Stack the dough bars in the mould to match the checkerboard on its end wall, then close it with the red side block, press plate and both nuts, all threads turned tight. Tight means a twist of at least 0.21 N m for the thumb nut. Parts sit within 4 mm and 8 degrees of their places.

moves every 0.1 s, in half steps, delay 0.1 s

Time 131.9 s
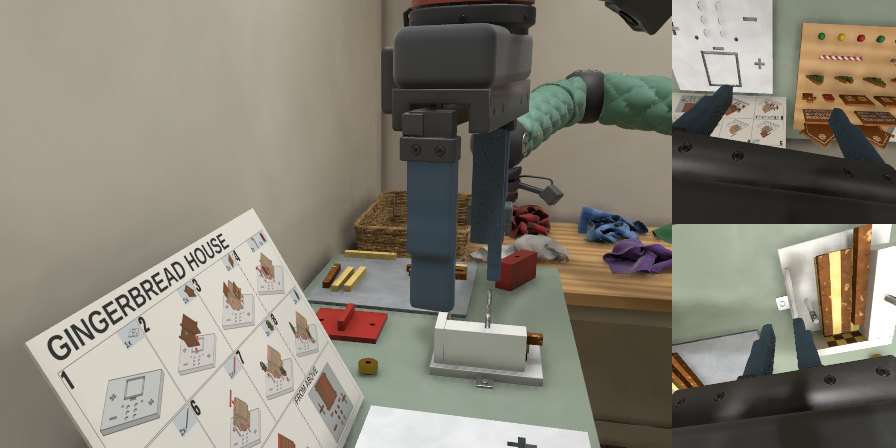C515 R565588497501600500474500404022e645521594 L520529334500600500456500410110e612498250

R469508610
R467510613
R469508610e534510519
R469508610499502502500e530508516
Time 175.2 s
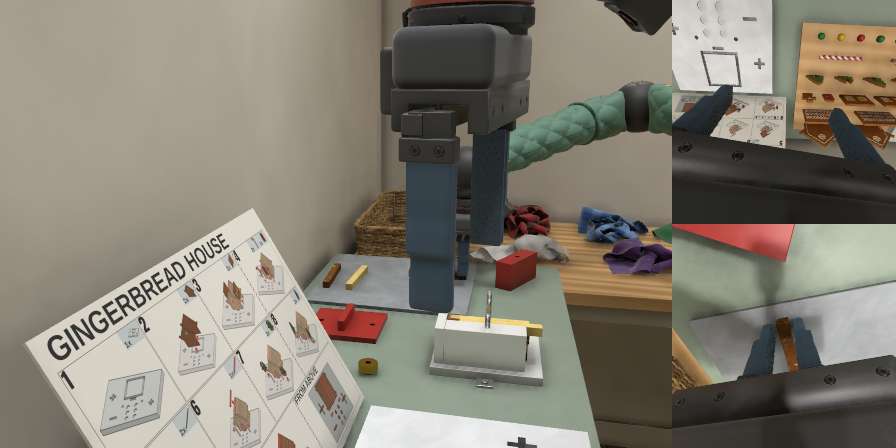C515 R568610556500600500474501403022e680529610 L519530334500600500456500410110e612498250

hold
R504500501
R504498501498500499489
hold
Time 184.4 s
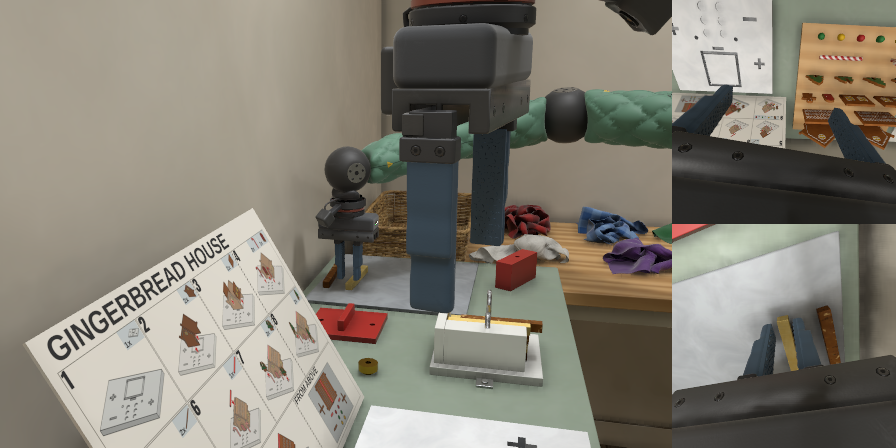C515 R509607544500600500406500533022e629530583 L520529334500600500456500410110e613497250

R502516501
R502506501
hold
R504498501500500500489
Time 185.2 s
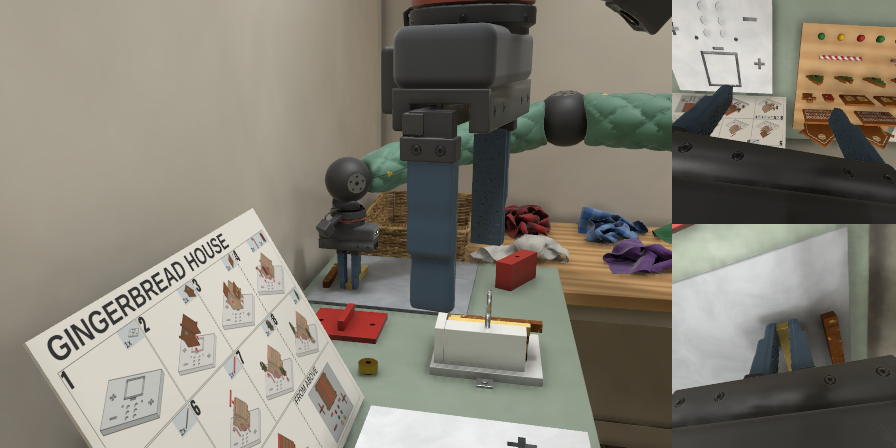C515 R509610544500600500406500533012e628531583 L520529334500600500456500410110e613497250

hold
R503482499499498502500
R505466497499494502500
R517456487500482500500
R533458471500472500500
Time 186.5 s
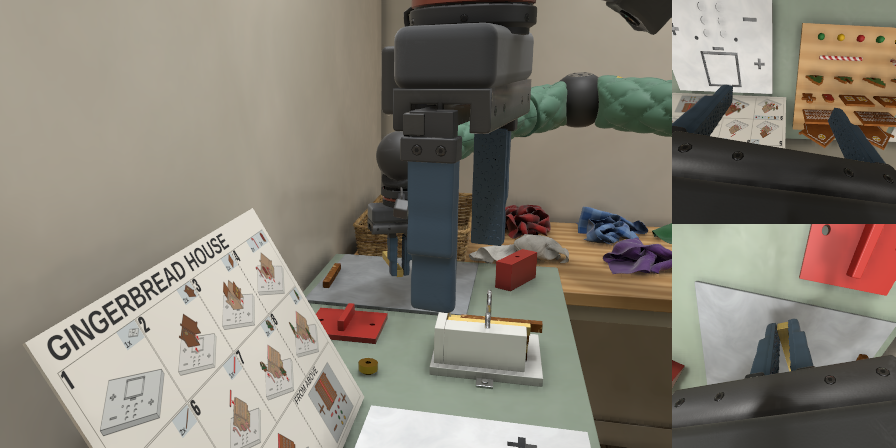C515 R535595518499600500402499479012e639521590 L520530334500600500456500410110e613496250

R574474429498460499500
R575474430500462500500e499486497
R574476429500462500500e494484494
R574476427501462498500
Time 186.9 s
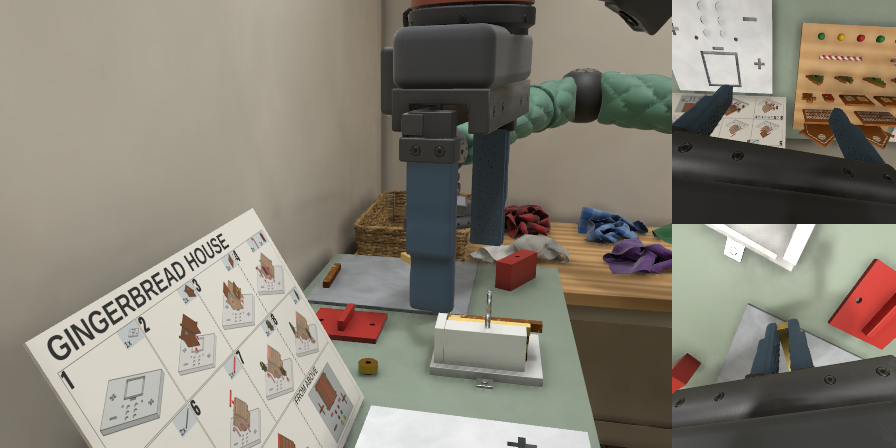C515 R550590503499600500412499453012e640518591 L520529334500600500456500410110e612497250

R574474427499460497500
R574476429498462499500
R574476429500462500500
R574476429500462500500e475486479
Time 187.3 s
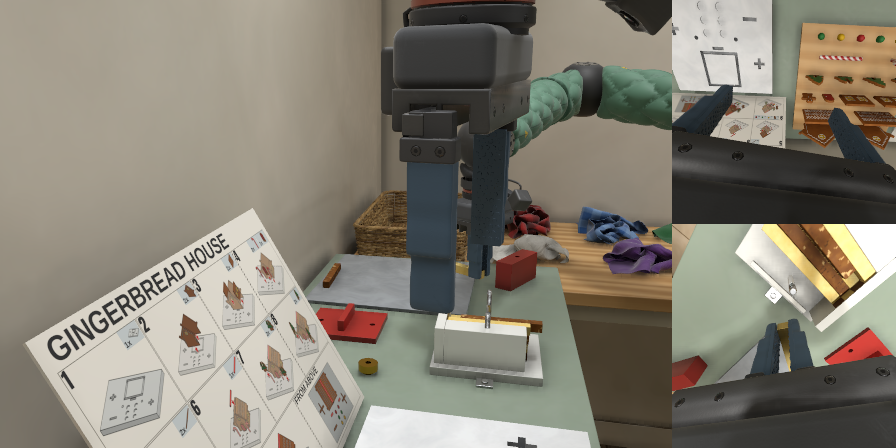C515 R565586488499600500428500431012e638516590 L520529334500600500456500410110e612497250

R574478429500460500500e472486476
R571482431498460499500e473492479
R564498439498462499500e470504476
R549518453500464500500
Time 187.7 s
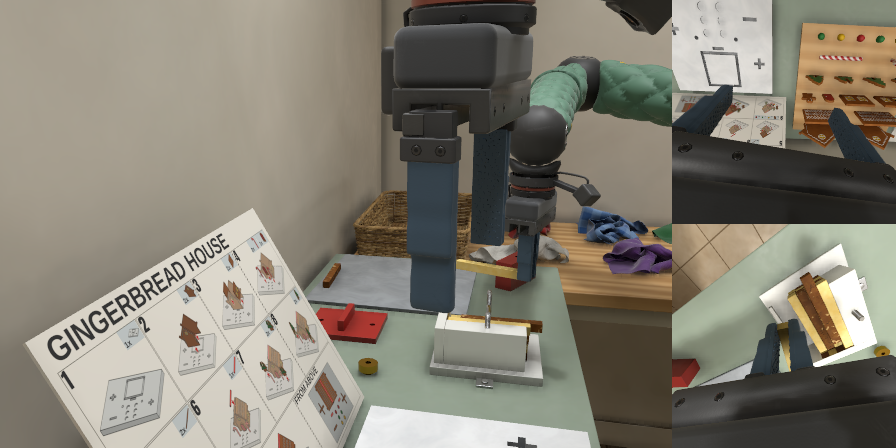C515 R579582473499600500451500413012e634513586 L520529334500600500456500410110e612497250

R533538471500464500500
R520552483498468499500
R511554493499480497500
R504544499
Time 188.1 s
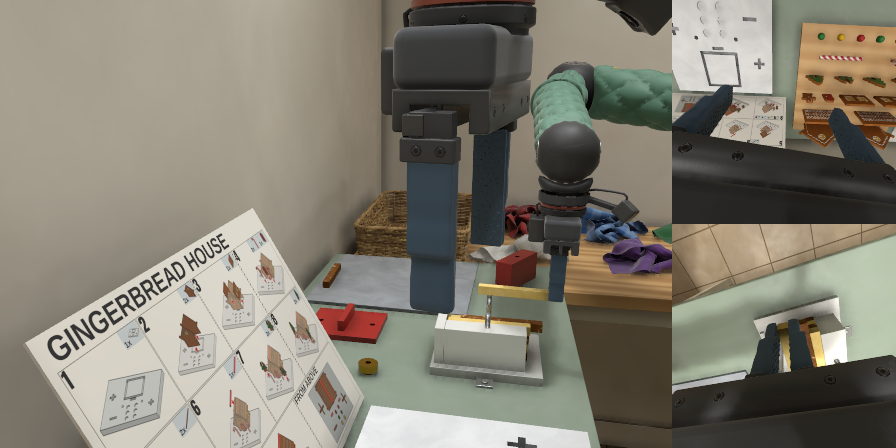C515 R585591467500600499472499404012e631520584 L520530334500600500456500410110e612497250

R502522501
hold
hold
R503504497501500503500
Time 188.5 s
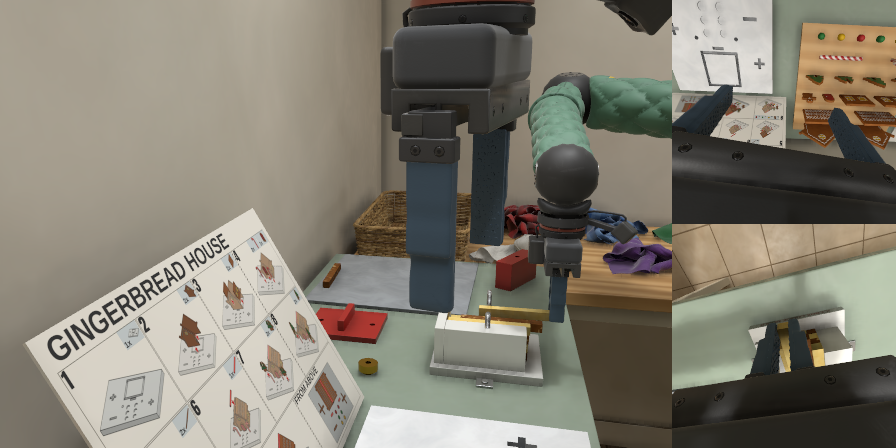C515 R585596467500600500474500404012e630522584 L520529334500600500456500410110e612497250

R500512494
R498512493
R495506496
R487502500
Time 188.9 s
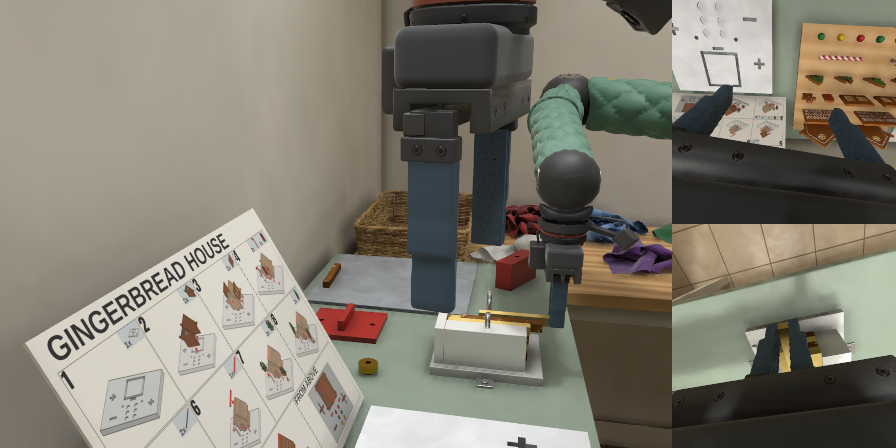C515 R584598466500600500474500404012e628523582 L520530334500600500456500410110e612497250

R479500506
R479498508
R483496507e495498496
R488496505e494498494
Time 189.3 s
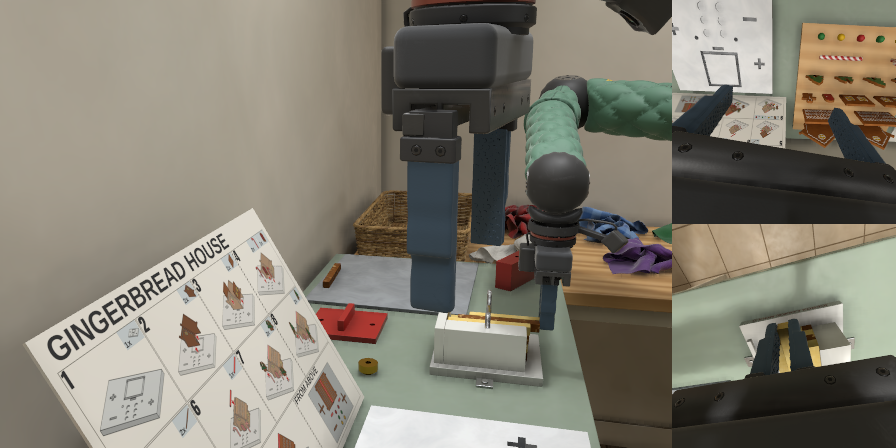C515 R580598467500600500474500404012e628523582 L520529334500600500456500410110e612497250

R491496503e494500494
R495498503e495502496
R497496501500500500510
hold
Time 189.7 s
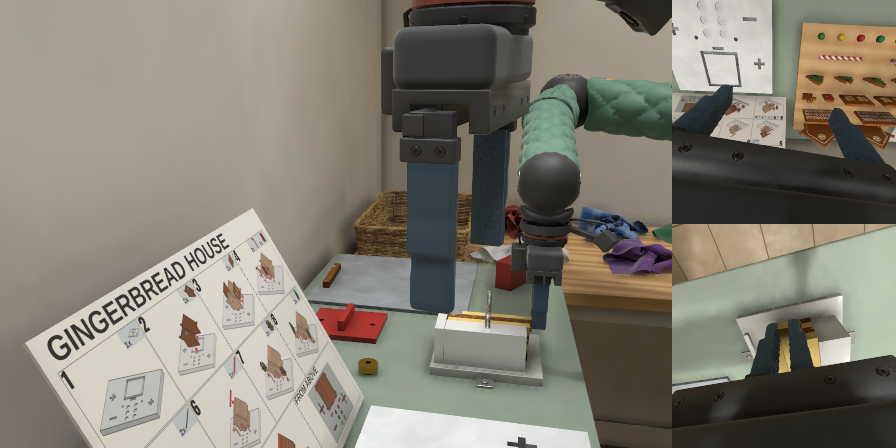C515 R578598468500600500474500404012e628522582 L520529334500600500456500410110e612498250

hold
hold
hold
hold
R503480503499502502500
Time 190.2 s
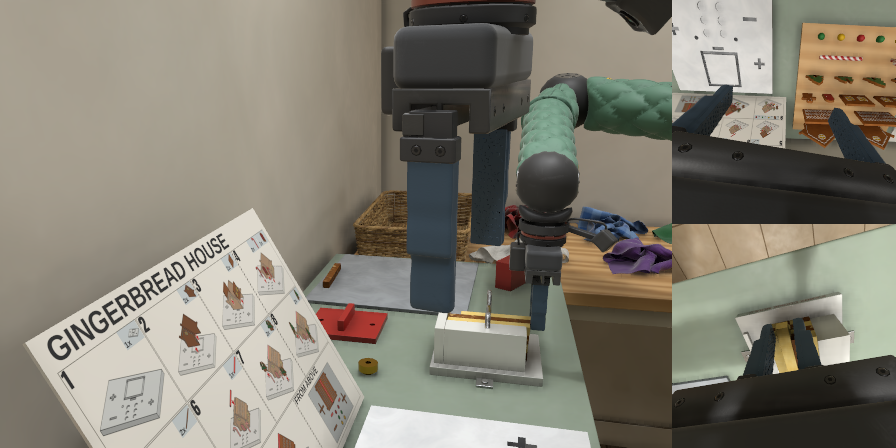C515 R578598467500600500474500404022e628522582 L520529334500600500456500410110e612498250

R501462504499506502500
R492446512499518502500
R480448523500530500500
R459460543500536500500
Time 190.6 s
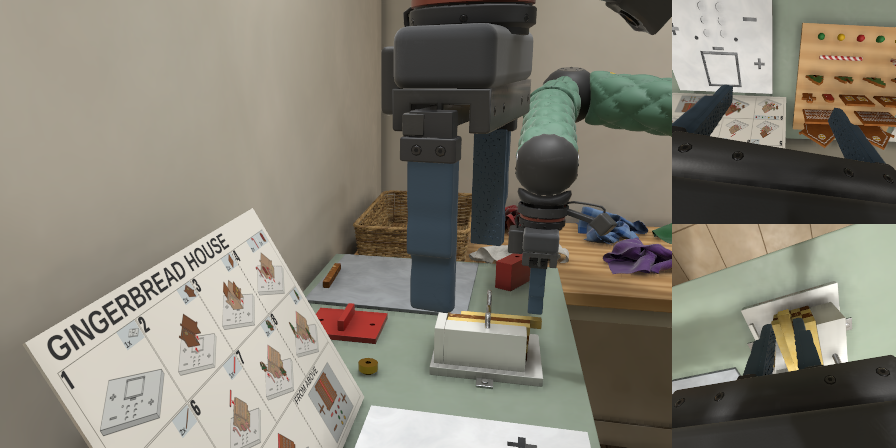C515 R576589470499600500462500407022e630518583 L520529334500600500456500410110e612498250

R442478561499536502500
R430494574497536501500e517504514
R423504580497538501500e515506513
R423508582499538502500
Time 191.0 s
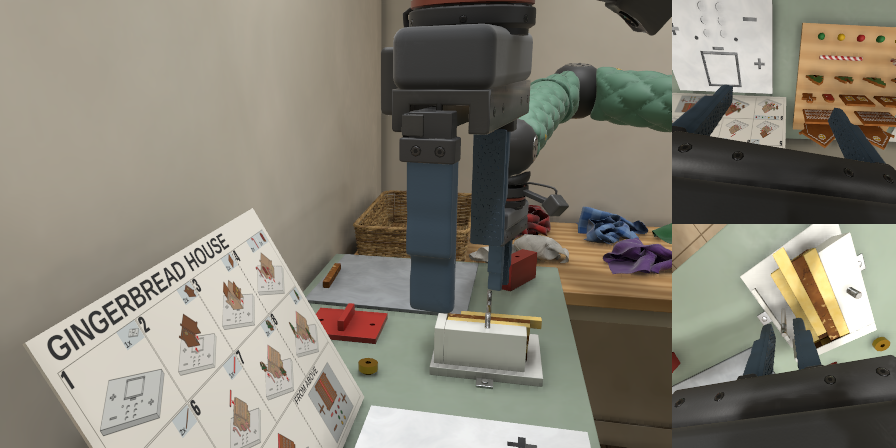C515 R561587484499600499439499420022e635517587 L520529334500600500456500410110e612497250

R423510580501538503500
R421508580499540502500
R425508576499538504500
R426508579499538504500e493512496
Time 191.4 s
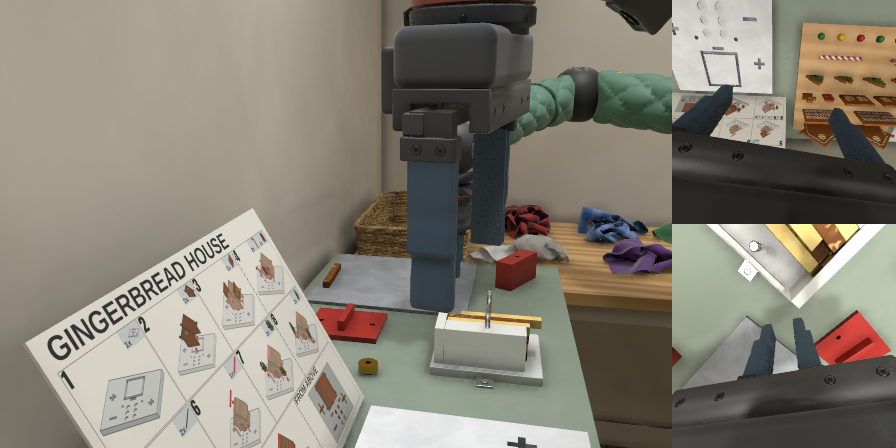C515 R545590500498600499420498440022e637520589 L520529334500600500456500410110e612497250

R423508580499538502500e488510492
R421508580499538502500e483514488
R424510578501538503500e480512485
R424508578501538503500
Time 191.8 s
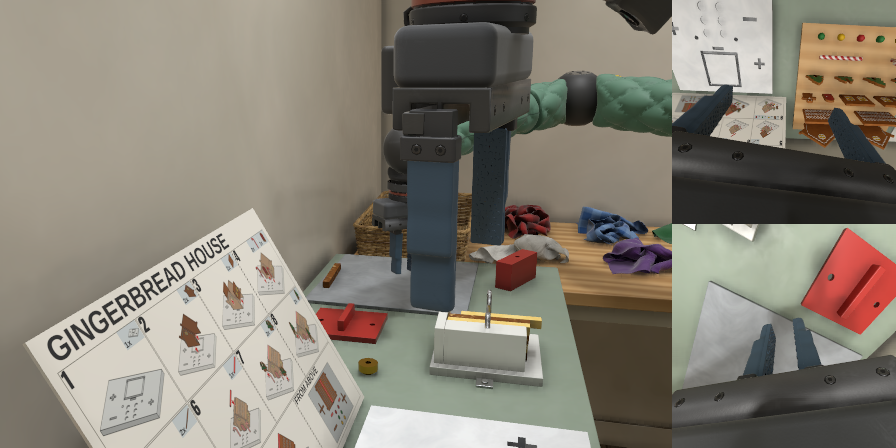C515 R529593517497600499407497465022e635521588 L520529334500600500456500410110e612497250

R422506578499538502500
R422508578499538504500
R423508580501538504500
R424510578501534503500
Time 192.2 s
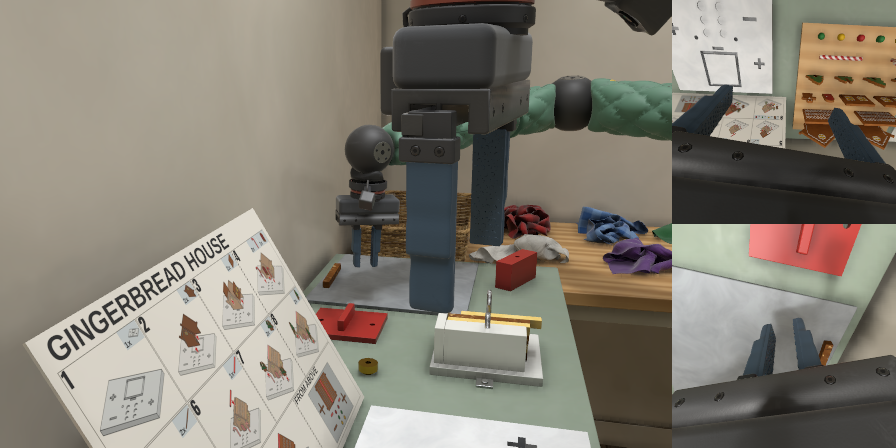C515 R512595533496600500400496491022e631524584 L520529334500600500456500410110e612497250

R427514577499534502500
R437522564499534502500
R455528548501532503500
R477530526501522503500
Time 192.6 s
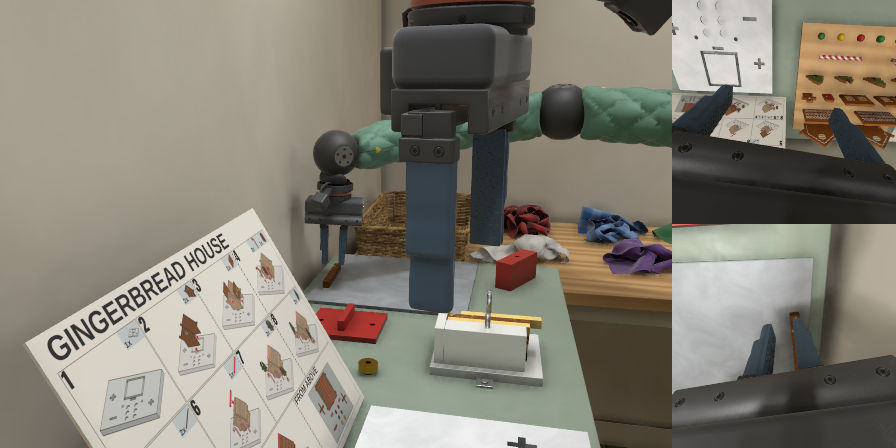C515 R499599547495600501401495515022e624528579 L519530334500600500456500410110e612497250

R492526510501514503500
R499512502
R503502499
hold
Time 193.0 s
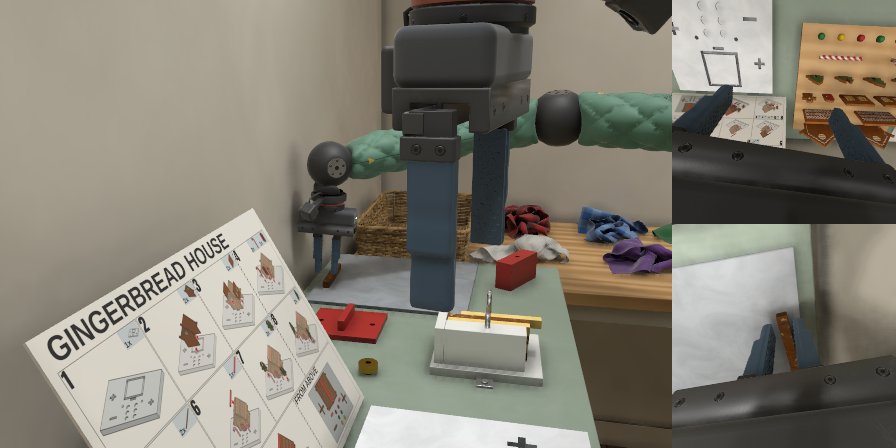C515 R497603548495600501402494521022e623530578 L520529334500600500456500410110e613497250

hold
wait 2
R502512501
R502526501
R504534501e488522486
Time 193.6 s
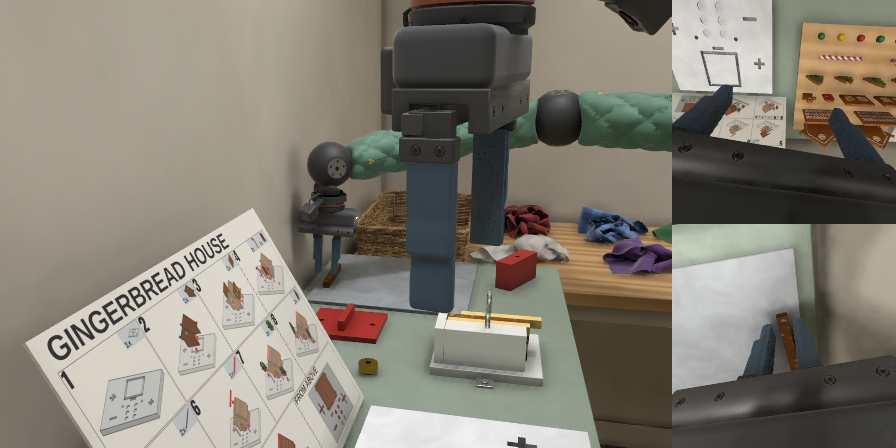C515 R497605548494600501402494521022e623532578 L520529334500600500456500410110e613497250

R504526501e484514484
R502516501499500502500
R502504501
hold
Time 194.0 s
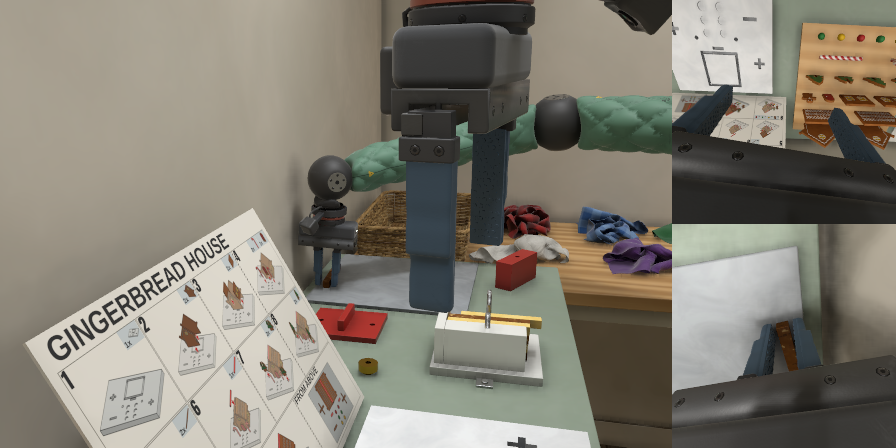C515 R497611548494600501402494521022e623533578 L520530334501600500456500410110e613496250

hold
R502498501500500500489
hold
hold
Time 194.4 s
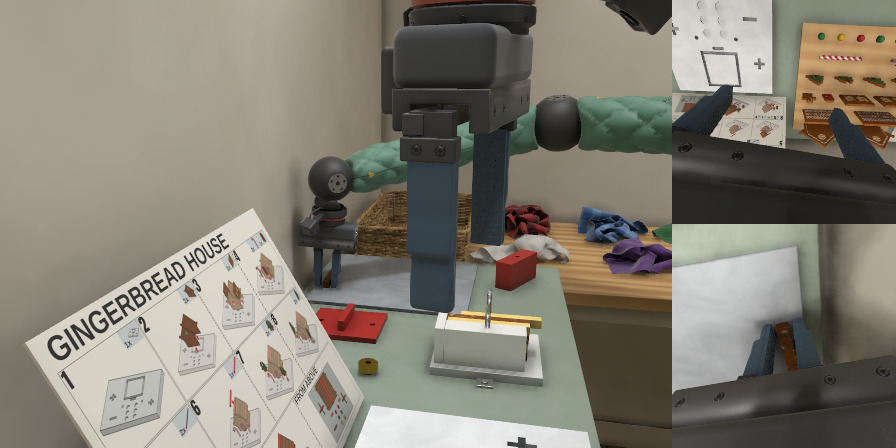C515 R497611548494600501402494521014e623533577 L520529334500600500456500410110e613496250

R504496501
hold
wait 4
R503496499
hold
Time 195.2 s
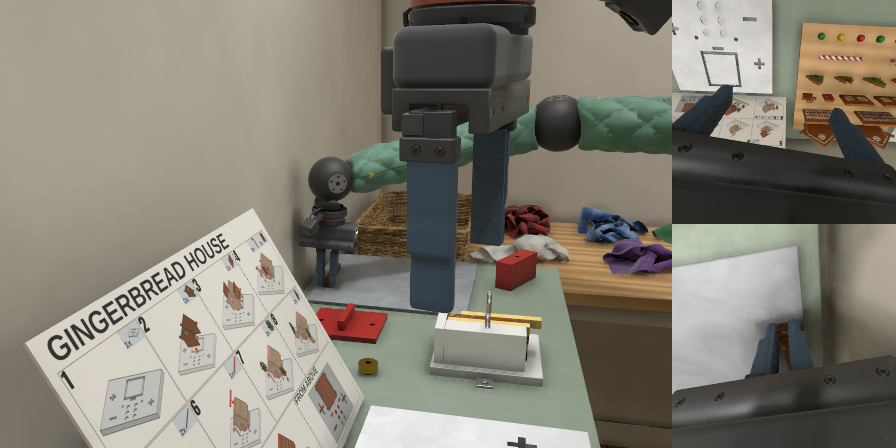C515 R497611548494600501402494521012e623533578 L520529334500600500456500410110e613496250

hold
hold
R502478501500498500500
R505460497500494500500
R516444489500484500500
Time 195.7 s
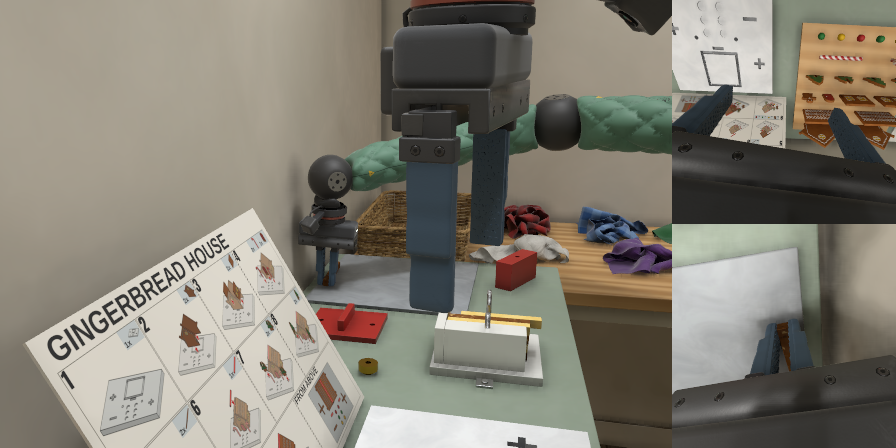C515 R497607548494600501402494520012e623531578 L519529334500600500456500410110e613496250

R533444475501474498500
R556448457501468498500
R574458440501466498500
R581470432501466498500
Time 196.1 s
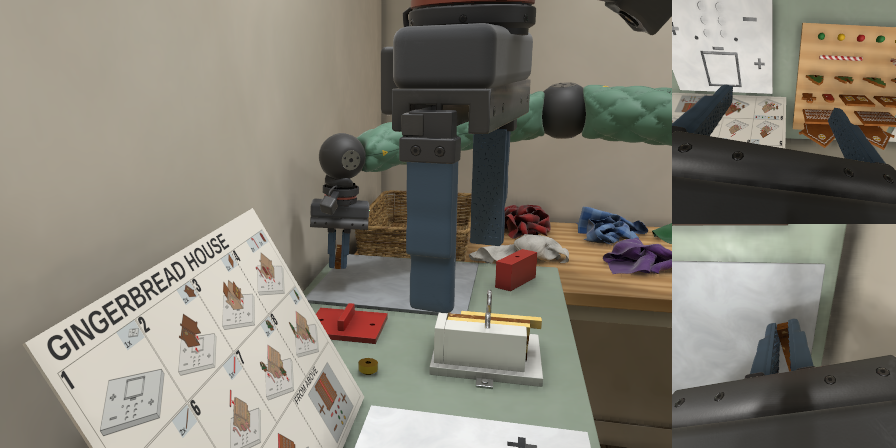C515 R507597540495600501400495499012e629525583 L520529334500600500456500410110e613496250

R582476428501466498500
R584480429501464498500
R587480427499464497500e520490515
R586480429499464497500e517488512
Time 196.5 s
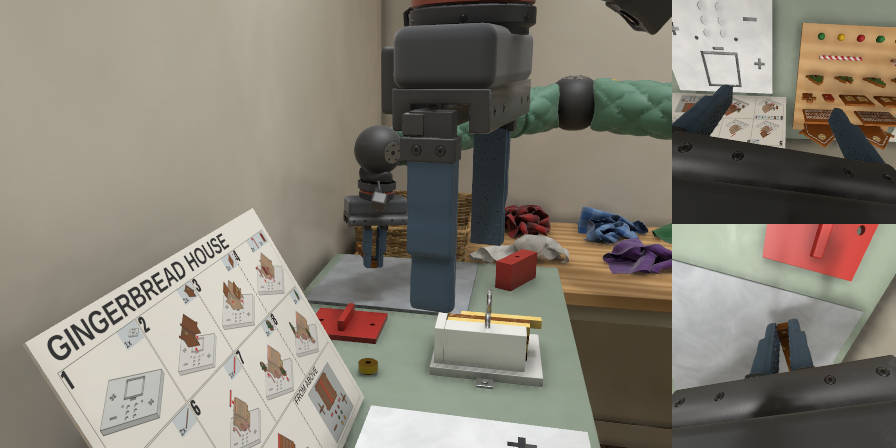C515 R524593525495600500404496474012e636522588 L520529334500600500456500410110e613496250

R584478429501466498500e512492508
R587478427501464498500e507492504
R584478429501466498500e502492501
R585480427499466497500e502490501
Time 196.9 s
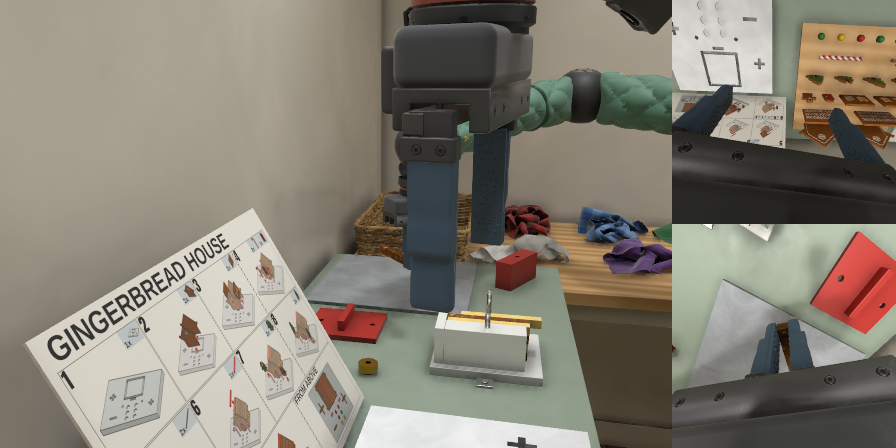C515 R541589510496600500413497451012e640519591 L520529334500600500456500410110e612497250

R585480427499464497500
R584480429501464498500
R587478427501464498500
R584478429501466498500
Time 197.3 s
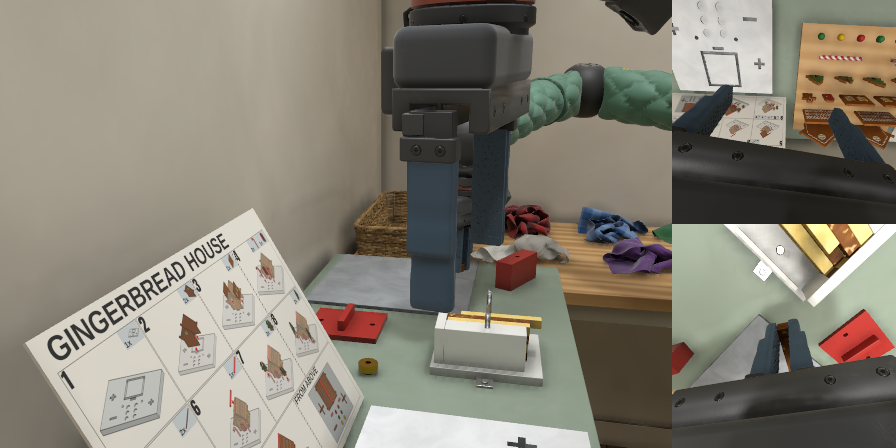C515 R558585495497600500428498430012e641517591 L520529334500600500456500410110e612497250

R584480429501466498500e485488489
R584482429501466498500e478488482
R584484430499466497500e478488482
R578496435499464496500e473502481
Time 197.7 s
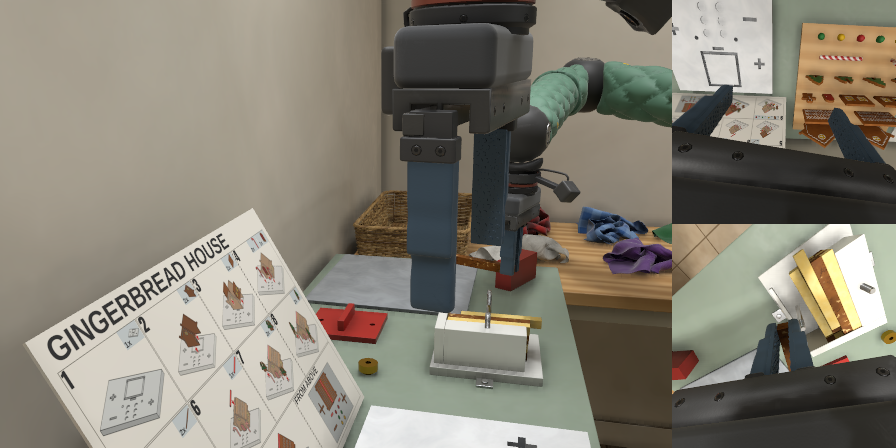C515 R575582480498600500448499415012e638514589 L520529334500600500456500410110e612497250

R566514446501464498500e469512477
R546542462501466498500e472526482
R528558478501470498500e475538486
R513556492501480498500e485540495
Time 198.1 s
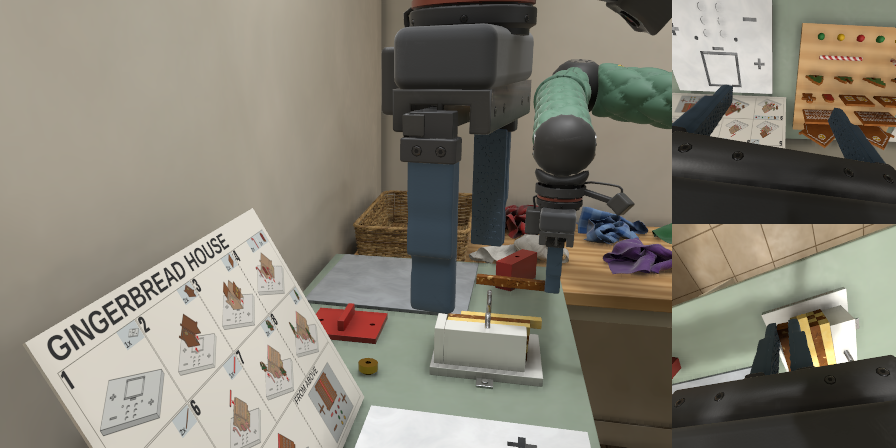C515 R585589471500600500470500405012e634517586 L520530334500600500456500410110e612497250

R507544498e487534494
R504522501e493518496
hold
R502498501
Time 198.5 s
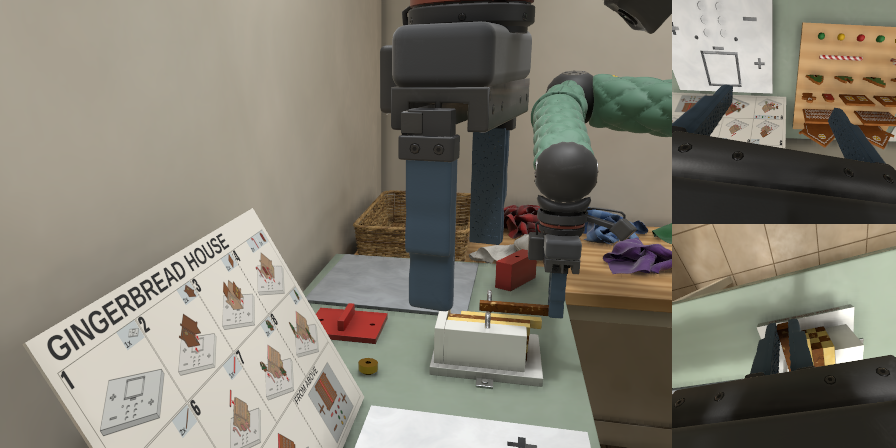C515 R586596471500600500473500404012e633521586 L520530334500600500456500410110e612498250

hold
hold
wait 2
R503498503
hold
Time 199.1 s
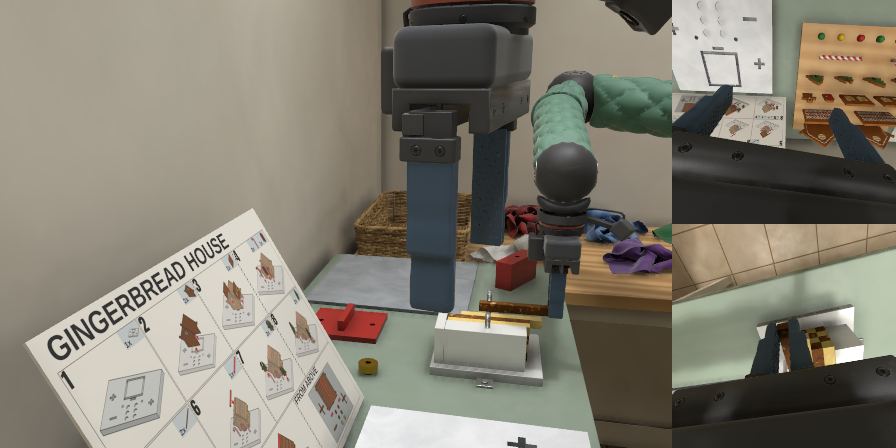C515 R585596471500600500473500404012e633521586 L520529334500600500456500410110e612498250

hold
hold
R501506496
R501514492499500502500
R499514491
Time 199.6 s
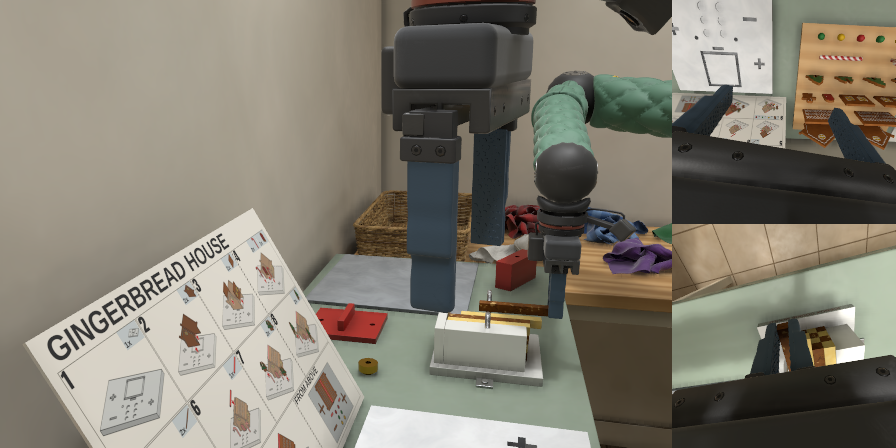C515 R585597470500600500473500404012e632522585 L520529334500600500456500410110e612498250

R496508494
R487502500
R481498506
R479496508
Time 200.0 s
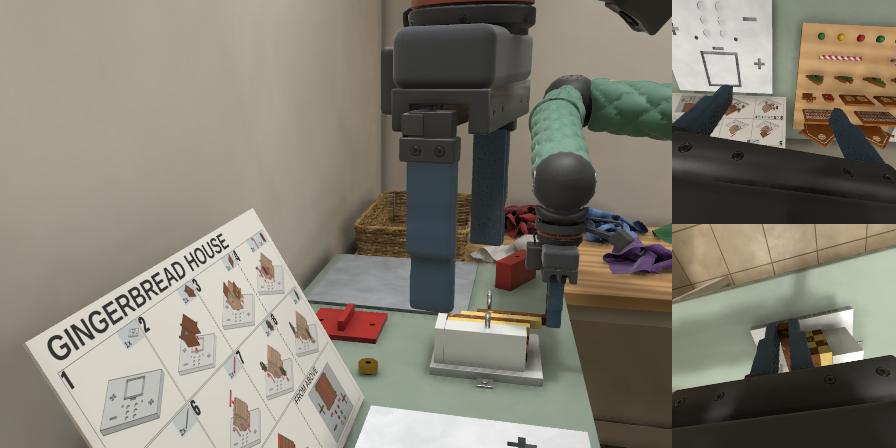C515 R583599470500600500473500404012e631523585 L520529334500600500456500410110e612498250

R483498507
R488498505
R491498503
R495496503
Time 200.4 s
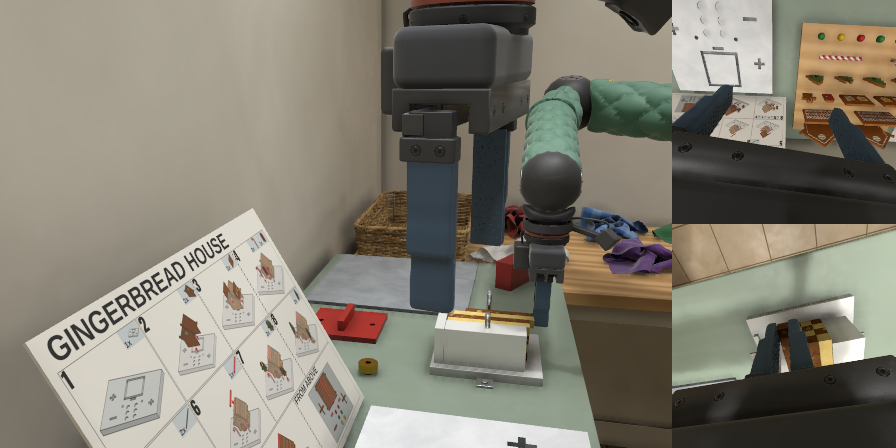C515 R579599471500600500473500404012e631524584 L520529334500600500456500410110e612498250

R497496501500500500510
hold
R502498501
hold
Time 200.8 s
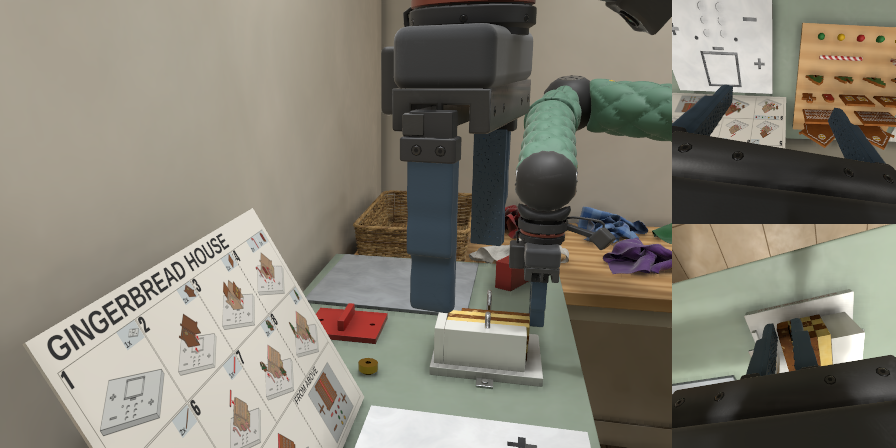C515 R578599471500600500473500404022e631523584 L520529334500600500456500410110e612498250

hold
hold
R521498499
R537496497498500499500
R537496510
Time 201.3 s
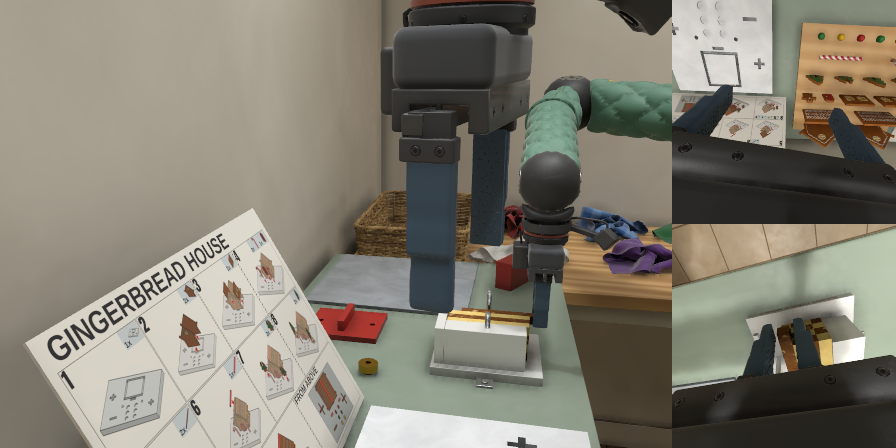C515 R582599471500600500473500404022e632524585 L519530334500600500456500410110e612498250

R524498525
R505500525e515498513
R487498515
R475496505
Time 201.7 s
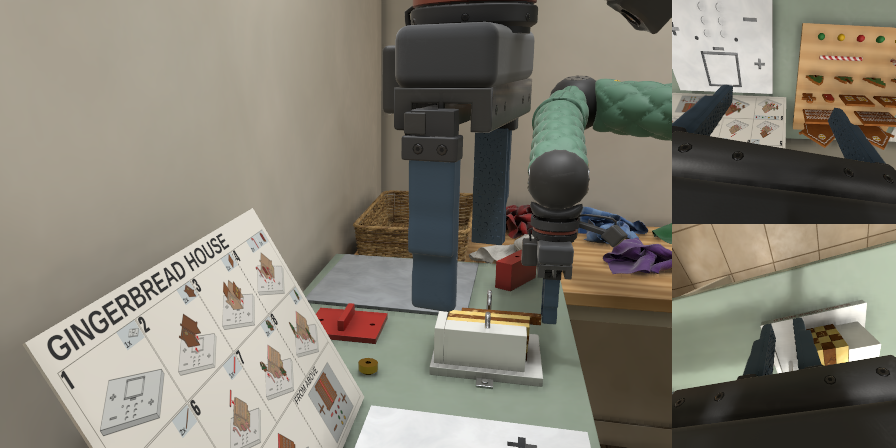C515 R583599474500600499473499404022e635523588 L520529334500600500456500410110e612497250

R476498503
R485498501
hold
hold
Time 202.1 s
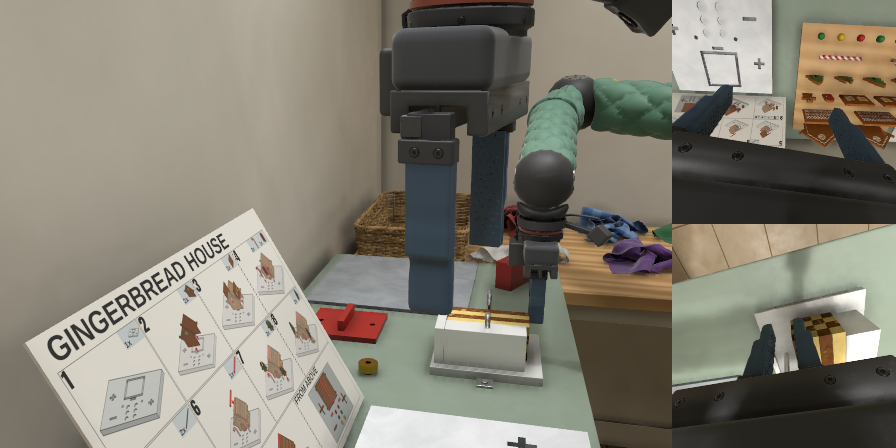C515 R579599475500600499473500404022e634523587 L519530334500600500456500410110e612497250

R504496501
hold
hold
hold
R503496499
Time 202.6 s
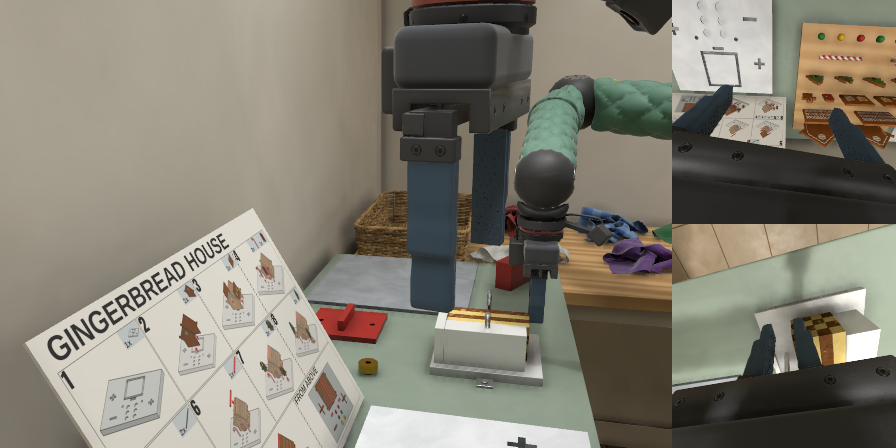C515 R580599475500600499473499404022e634523587 L520529334500600500456500410110e612497250

hold
hold
hold
R508482501502502501500
R512468502501504503530
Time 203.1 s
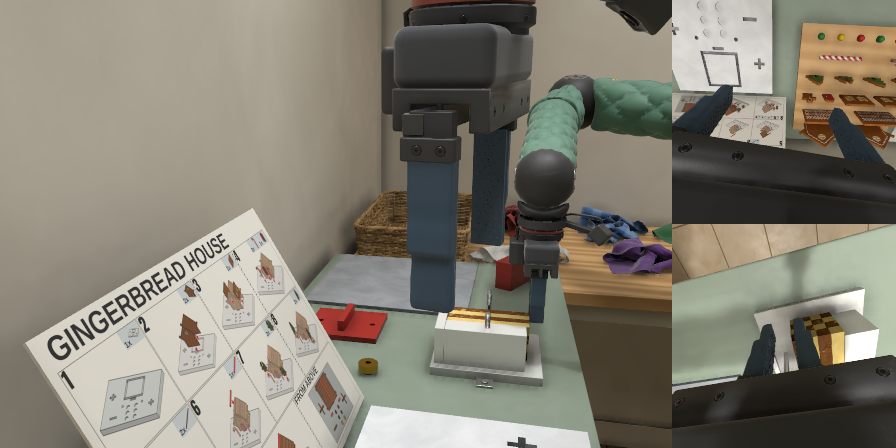C515 R580598474500600500473500404022e634523587 L520529334500600500456500410110e612497250

R511466506501516503500
R510478516500530500500
R509486530500538500500
R510488547500540500500e536494526
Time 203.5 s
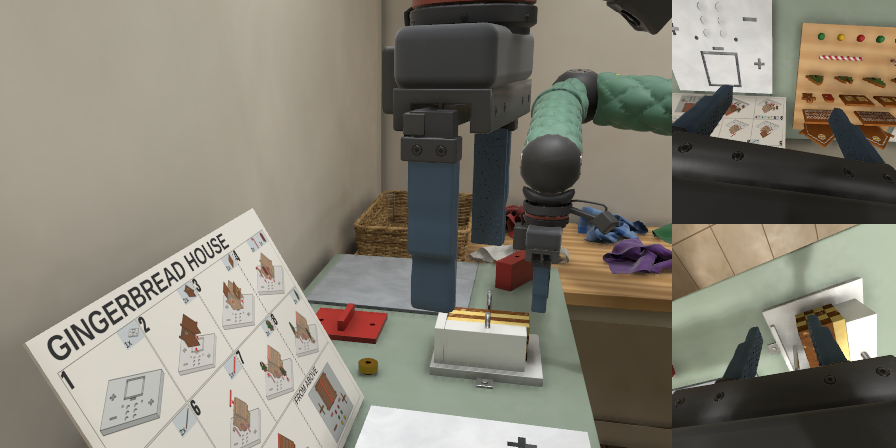C515 R582593477500600500456500410052e638520589 L520529334500600500456500410110e612497250

R513490563500540500500e550496535
R516494573500540500500e557502538
R517496571500540500500e559506538
R515498564500540500500e553506532
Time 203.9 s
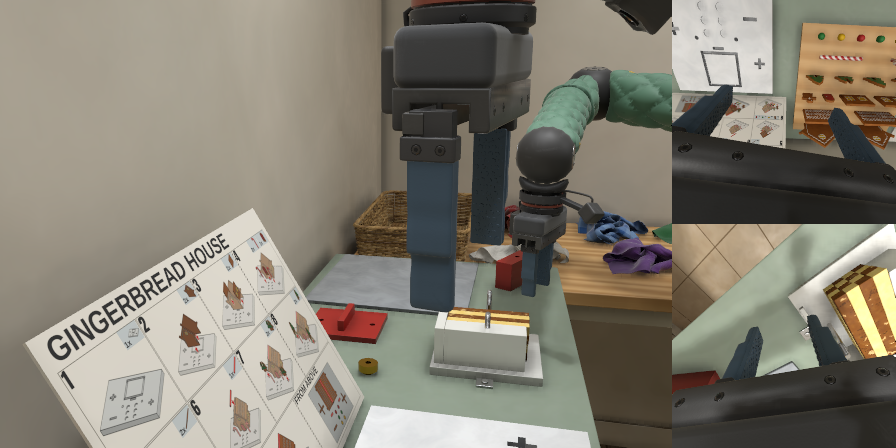C515 R584592491500600500433500426052e650519597 L520529334500600500456500410110e612497250

R512498561500542500500e548506526
R513498557500540500500e547500524
R513496557500540500500
R512496559500540500500
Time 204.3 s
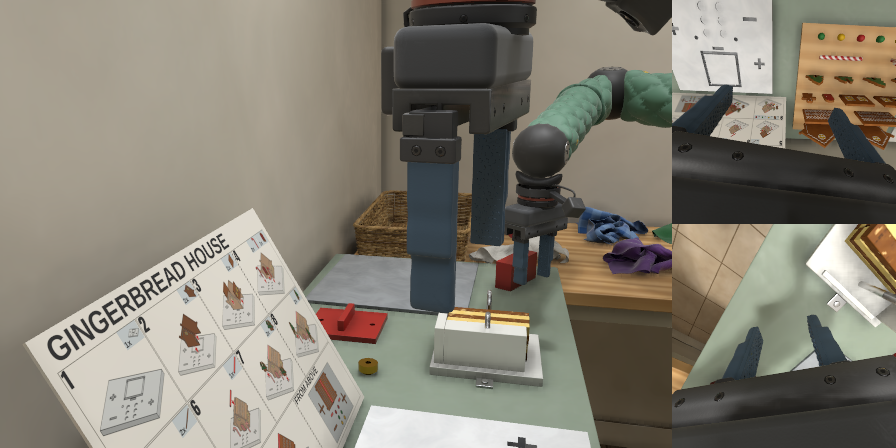C515 R586592503500600500414500449052e662520603 L520530334500600500456501410110e612498250

R512496559500540500500
R514498559500540500500
R514498559500540500500
R512498559500540500500
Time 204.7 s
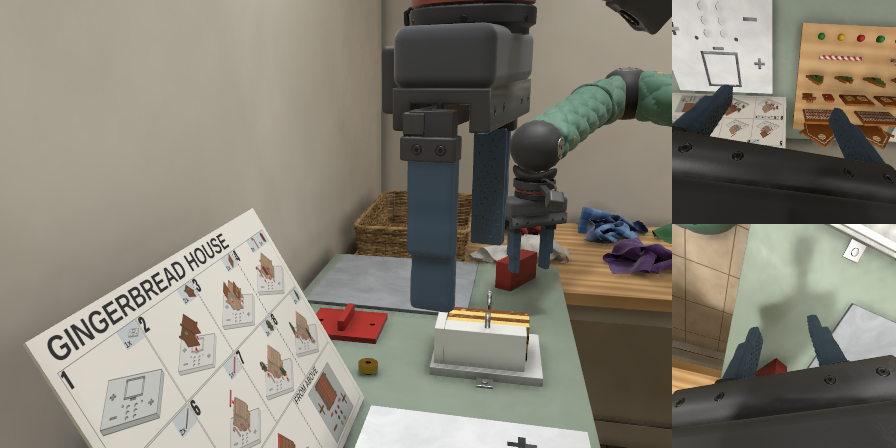C515 R589592515500600500403500476052e673521608 L520529334500600500456500410110e612497250

R512498559500540500500e544500514
R512496559500540500500
R512496559500540500500
R512498559500540500500
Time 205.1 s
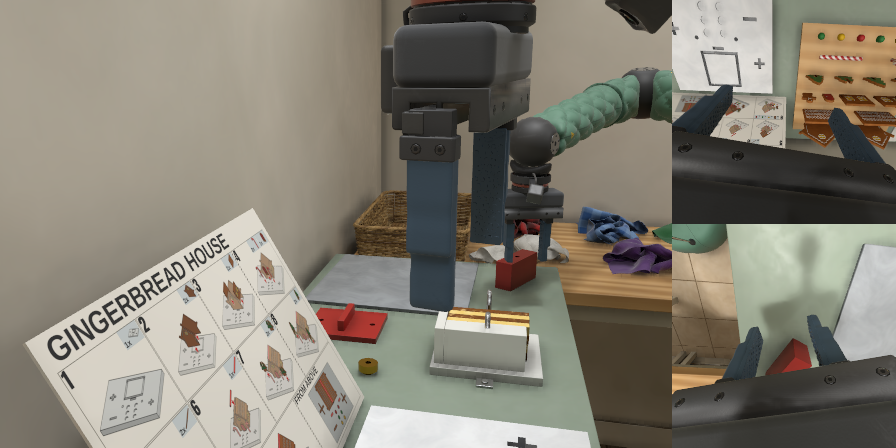C515 R591591527500600500400500504052e684521611 L520529334500600500456500410110e612497250

R512498559502542501500
R514498559502542501500
R514498566500540500500e546502509
R516498573499540502500e554500509
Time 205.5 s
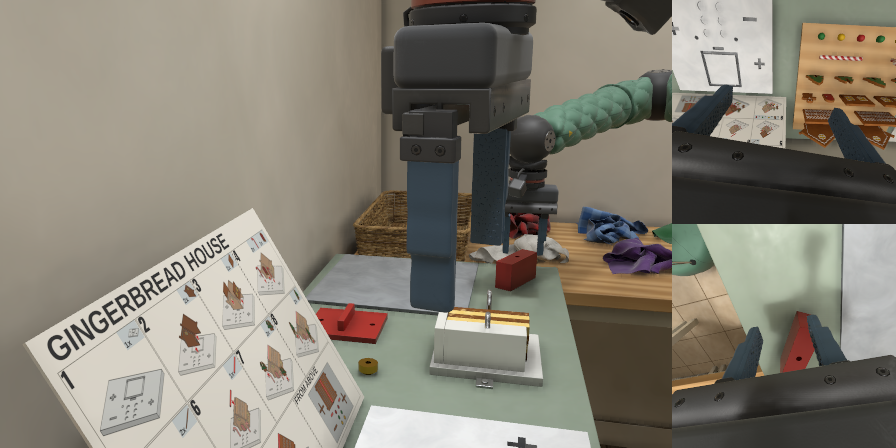C515 R593592540500600500406500533052e695522613 L520529334500600500456500410110e612497250

R515500570499540502500
R515502564500540500500
R512508548500538500500
R507508532500534500500
